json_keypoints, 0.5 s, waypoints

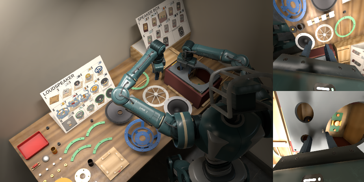R 544 44 156, 0 -8 -100, -61 -79 6, 45. L 409 271 313, 0 -1 -100, 100 8 0, 42. Base. Camera -495 493 1430, 58 -7 -81, -13 -99 0
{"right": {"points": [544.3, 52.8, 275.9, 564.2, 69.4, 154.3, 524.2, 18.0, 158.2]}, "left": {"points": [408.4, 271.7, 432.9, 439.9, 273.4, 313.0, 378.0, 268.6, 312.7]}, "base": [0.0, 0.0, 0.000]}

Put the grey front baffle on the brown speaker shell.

{"right": {"points": [545.3, 43.7, 268.2, 561.1, 65.7, 148.1, 527.3, 21.7, 148.4]}, "left": {"points": [409.2, 271.4, 433.0, 440.7, 273.1, 313.1, 378.8, 268.4, 312.9]}, "base": [-0.5, 0.0, 0.000]}
